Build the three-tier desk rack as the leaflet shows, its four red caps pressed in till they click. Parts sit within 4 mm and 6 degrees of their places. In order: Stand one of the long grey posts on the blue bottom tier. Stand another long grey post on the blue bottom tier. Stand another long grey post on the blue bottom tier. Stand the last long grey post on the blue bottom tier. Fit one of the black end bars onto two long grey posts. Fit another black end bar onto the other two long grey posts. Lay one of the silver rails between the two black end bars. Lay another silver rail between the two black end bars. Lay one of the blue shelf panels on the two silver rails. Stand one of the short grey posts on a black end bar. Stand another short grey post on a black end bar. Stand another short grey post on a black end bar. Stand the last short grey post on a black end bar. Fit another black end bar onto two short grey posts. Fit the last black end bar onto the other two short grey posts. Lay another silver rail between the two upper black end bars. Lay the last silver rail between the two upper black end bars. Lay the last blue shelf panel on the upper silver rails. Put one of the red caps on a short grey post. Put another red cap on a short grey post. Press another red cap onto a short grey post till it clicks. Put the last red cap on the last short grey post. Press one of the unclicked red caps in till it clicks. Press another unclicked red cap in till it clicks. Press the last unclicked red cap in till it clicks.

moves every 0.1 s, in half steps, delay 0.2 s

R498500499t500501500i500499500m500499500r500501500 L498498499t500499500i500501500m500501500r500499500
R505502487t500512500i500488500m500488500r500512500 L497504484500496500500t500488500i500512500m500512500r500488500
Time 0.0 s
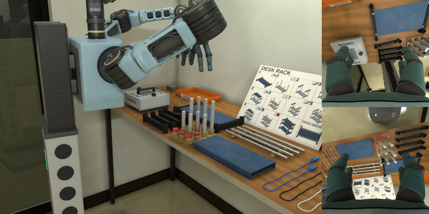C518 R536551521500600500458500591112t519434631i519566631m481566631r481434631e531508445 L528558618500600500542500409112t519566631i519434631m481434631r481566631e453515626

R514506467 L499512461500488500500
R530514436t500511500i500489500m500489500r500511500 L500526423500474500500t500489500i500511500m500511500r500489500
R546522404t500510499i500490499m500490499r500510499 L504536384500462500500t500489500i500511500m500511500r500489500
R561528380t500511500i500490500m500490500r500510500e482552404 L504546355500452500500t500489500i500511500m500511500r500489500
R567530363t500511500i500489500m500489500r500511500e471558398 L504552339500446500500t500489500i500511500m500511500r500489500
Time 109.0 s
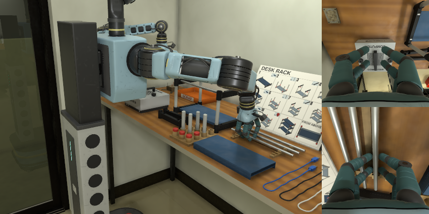C518 R596627533517598512418520446011t519487631i519514631m481514631r481487631e557547461 L504578658501600500555500417026t519521631i519479631m481479631r481521631e428534659

Rt500515493i500477489m500477488r500523488
R497488497t500517491i500474486m500474486r500526485
R493466495t500515493i500477488m500476487r500524487
R489436494t500514493i500478488m500477488r500523488
R487404495
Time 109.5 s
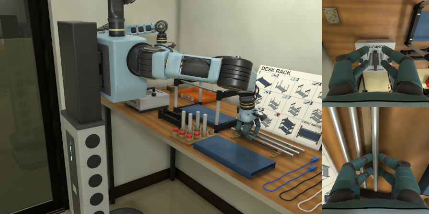C518 R596627533517598512418520446006t519490630i519511630m481511630r481490630e557547461 L504578658501600500555500417026t519521631i519479631m481479631r481521631e428534659

R487376501
R488352510e494460493
R489336519
R488326526497500501500
R482336542497500503500
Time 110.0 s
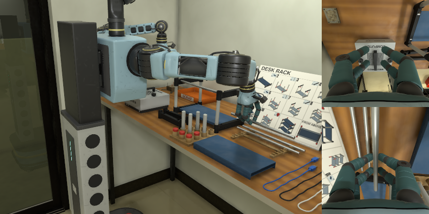C518 R594606533517598512418521447006t519490630i519512630m481511630r481490630e555543457 L504578658501600500555500417026t519521631i519479631m481479631r481521631e428534659

R473360569496500505500
R462398603495500507500e536444600
R453436634495498509500
R445470655494498511500
R442490664494498511500
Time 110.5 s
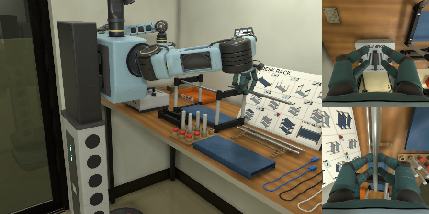C518 R590578545515598510418518446006t519490630i519512630m481511630r481490630e558533465 L504578658501600500555500417026t519521631i519479631m481479631r481521631e428534659

R440504668494498511500e513482669
R439510667495498509500e498490674
R439514667495498509500e481498679
R439514667495498509500e462506678
R442514664497498509500e445514680
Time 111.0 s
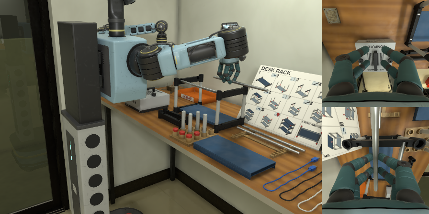C518 R579577577508600504417509444006t519490630i519512630m481511630r481490630e562527495 L504578659501600500555500417026t519521631i519479631m481479631r481521631e428534659

R445514657497498509500
R450512635497500508500
R461510607
R472506571499500502500
R484504537
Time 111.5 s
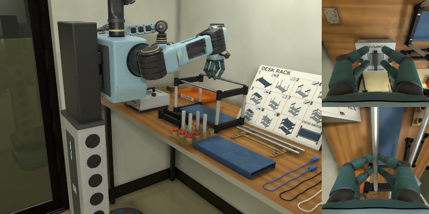C518 R568579608501600500418500443006t519490630i519512630m481511630r481490630e552530530 L504578659501600500555500417026t519521631i519479631m481479631r481521631e428534659

hold
hold
hold
hold
hold
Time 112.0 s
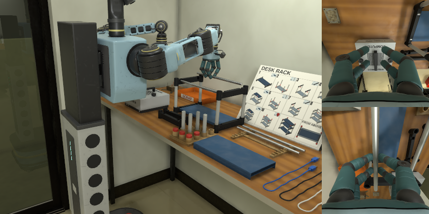C518 R566580615500600500418500443006t519490630i519512630m481511630r481490630e542532542 L504578659501600500555500417026t519521631i519479631m481479631r481521631e428534659

hold
Ri500477487m500477487r500522488
R499500491
hold
hold
Ri500476487m500476487r500523488
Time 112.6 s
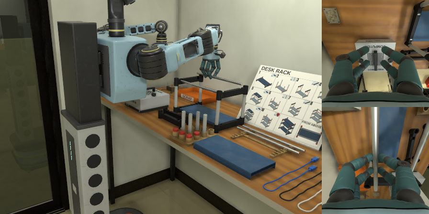C518 R566580614500600500418500443005t519490630i519511630m481511630r481490630e542532542 L504578659501600500555499417026t519521631i519479631m481479631r481521631e428534659

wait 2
R500500496
R500504494498498499500
R500510494495498496500
R500512496
R500514496
R499514497
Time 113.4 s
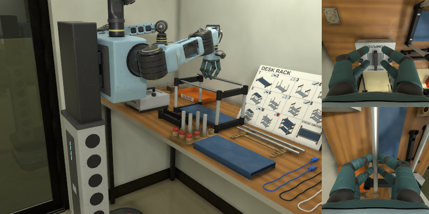C518 R566581614501600498418500443005t519490630i519511630m481511630r481490630e543533541 L504578659501600500555500417026t519521631i519479631m481479631r481521631e428534659

R496512499
R493508502
R492506504
R495508502502500501500
R496512499504500501500
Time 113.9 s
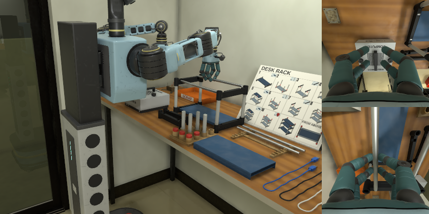C518 R566584615502600497418500443005t519490630i519511630m481511630r481490630e542534542 L504578659501600500555500417026t519521631i519479631m481479631r481521631e428534659

R500514494507500505500
R501514492509500505500
R502514490
R500514494505500504500
R500514494
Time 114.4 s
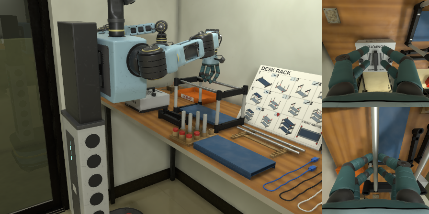C518 R565587615500600501418500443005t519490630i519511630m481511630r481490630e544535541 L504578659501600500555499417026t519521631i519479631m481479631r481521631e428534659

hold
R499498497500500500500
R499498497t500514493i500475486m500475486r500524487
hold
hold
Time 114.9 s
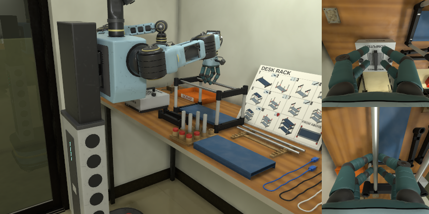C518 R565588615499600502418500443005t519490630i519511630m481511630r481490630e545536540 L504578659501600500555499417026t519521631i519479631m481479631r481521631e428534659

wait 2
Rt500511495i500481490m500481490r500519491 Lt500502500i500498500m500498500r500502500
Rt500504498i500493497m500493497r500507497
R500498496t500499500i500501500m500501500r500499500 Lt500502500
Rt500497500i500503500m500503500r500497500
Rt500495500i500505500m500505500r500495500
Rt500491501i500508500m500508500r500491500
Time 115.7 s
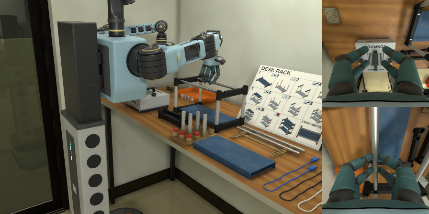C518 R566588615499600502418500443008t519488630i519513630m481513630r481488631e545536540 L504578659501600500555499417029t519523631i519477631m481477631r481523631e428534659

hold
Ri500505501
hold
hold
R498496495 L502498494
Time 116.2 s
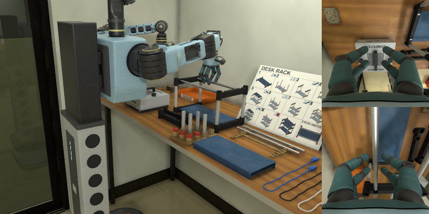C518 R566588615499600502418500443026t519479631i519521631m481521631r481479631e545536540 L504578659501600500555499417030t519523631i519477631m481477631r481523631e428534659

R498478495 L514498480500498500500
R494458487500504500500 L532498459500494500500
R481442459500520500500 L560496428500488500500
R464440425500540500500 L583496403500484500500
R447454389499560502500e573460378 L599494381500482500500
R436474366499572502500e569466364 L608494369500482500500
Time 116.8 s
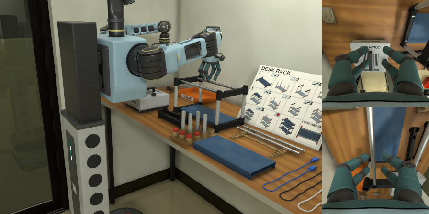C518 R564582612499600502415500447026t519479631i519521631m481521631r481479631e546534538 L510578653500600500558500419030t519523631i519477631m481477631r481523631e432534659

R428488354497578503500e555470362 L610496368501480498500
R424498353497580503500 L610496368501480498500
R424512353497580503500 L610496368499480497500e631480433
R425528355497578503500 L610496368499480497500
R430550361497576503500 L611496366499480497500
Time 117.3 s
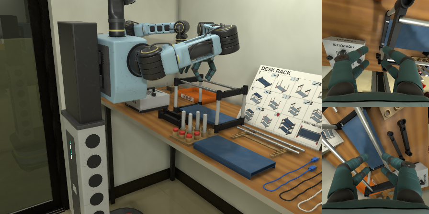C518 R552577587500600502400500492026t519479631i519521631m481521631r481479631e559526512 L531577628500600500568500427030t519523631i519477631m481477631r481523631e456529653

R431568368495572502500 L610496368501478498500
R438576379497566503500 L606496373501480498500
R442574391497560503500e500520419 L598496385499482497500
R453560413497548503500e497518437 L578496405499486497500
R462544435497536503500 L558498430499488497500
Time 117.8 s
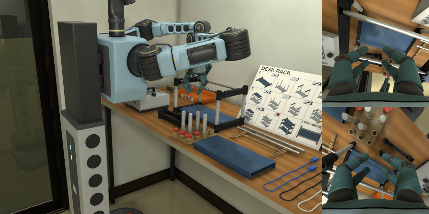C518 R540588562501600502408500540026t519479631i519521631m481521631r481479631e563528490 L553576603499600500578501437030t519523631i519477631m481477631r481523631e481527635

R475526463497522501500 L532498459
R485514482
L504500495
hold
hold
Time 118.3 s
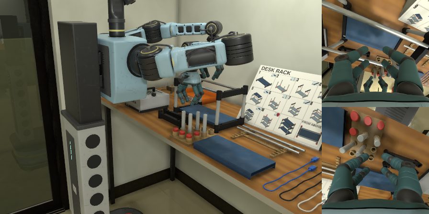C518 R535595551500600500418500557026t519479631i519521631m481521631r481479631e562531481 L563576592500600500582500442030t519523631i519477631m481477631r481523631e492528620

hold
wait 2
R497498503 L495498502
R496498505 L494498504
hold
hold
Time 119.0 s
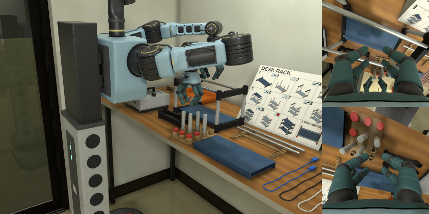C518 R534595551500600500418500558026t519479631i519521631m481521631r481479631e562531481 L563576592500600500582500442030t519523631i519477631m481477631r481523631e492528620

hold
R497500501
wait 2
B500498498
B499491490
B497478475
B495464460
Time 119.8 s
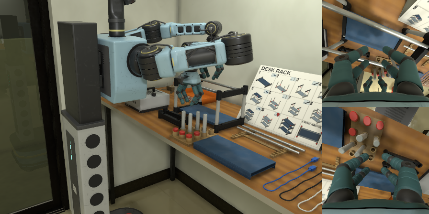C518 R534595551500600500418500558026t519479631i519521631m481521631r481479631e563531481 L563576592500600500581500442030t519523631i519477631m481477631r481523631e492528620

B493453447
B491446439
B490443435
L495498502 B490444436
B491449442
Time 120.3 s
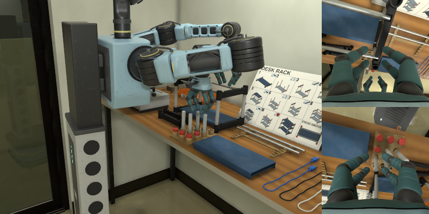C518 R544596521500600500428500569026t519479631i519521631m481521631r481479631e561531447 L579576557500600500572500431030t519523631i519477631m481477631r481523631e512528595

R496498505 B493458452
B496469465
B498483480
hold
hold
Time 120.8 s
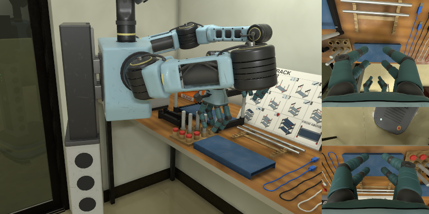C518 R549595479500600501442500582026t519479631i519521631m481521631r481479631e552531405 L589576508500600500557500418030t519523631i519477631m481477631r481523631e531528560

hold
hold
hold
hold
hold
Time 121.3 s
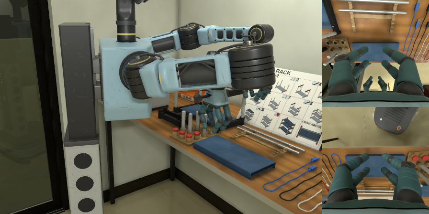C518 R549595479500600500443500582026t519479631i519521631m481521631r481479631e551531402 L590576507500600499556499417030t519523631i519477631m481477631r481523631e532528557

hold
R496518505 L496524505
R497542503 L497554503
R496572505 L496598505
R495588509500498500500 L497632508
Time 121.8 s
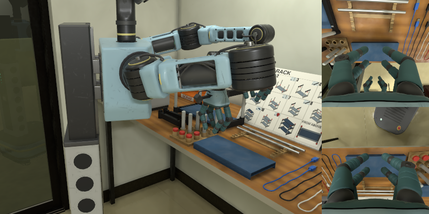C518 R549596478500600500443500582026t519479631i519521631m481521631r481479631e551531402 L590577506500600500556500417030t519523631i519477631m481477631r481523631e532528557

R495584509 L495652509
R493568508 L495652509
R494544504 L493628508
L493596506500498500500
L494558504
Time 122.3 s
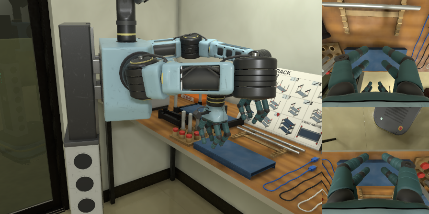C518 R548611479500600500443500582026t519479631i519521631m481521631r481479631e554538405 L590601507500600500557500418030t519523631i519477631m481477631r481523631e534539560

hold
hold
hold
hold
R503518499 L501516498
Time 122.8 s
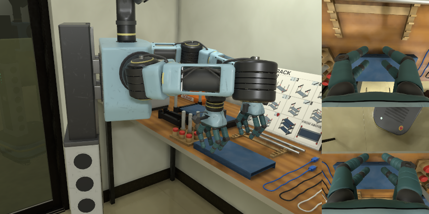C518 R548614479500600500443500582026t519479631i519521631m481521631r481479631e554539406 L589614508500600500557500418030t519523631i519477631m481477631r481523631e534545560

R505536498e503510503 L501536496
R506554496 L502554494
R505560498 L500560494501502498500
R506554500500502500500 L496554492
R509542505 L490542492
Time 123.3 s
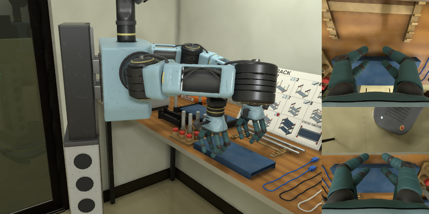C518 R549619479500600500443500582026t519479631i519521631m481521631r481479631e554541406 L590619507499600500557500418030t519523631i519477631m481477631r481523631e534547558

R512526509 L484526490
R513512511 L480512491
R509504510 L484504492
Rm500500501
Rm500501501 L489500494497500501500
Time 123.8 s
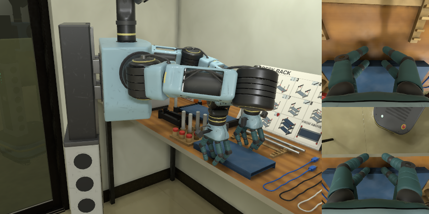C518 R551626480500600500443500582026t519479631i519521631m481521630r481479631e555544408 L588626506501600500557500418030t519523631i519477631m481478631r481523631e534551557

Rr500500501 Lm500499501
hold
hold
R506478507 L491480497
R507454511m500502501 L492456499m500498500
R506418524501502498500 L495418509500504500500
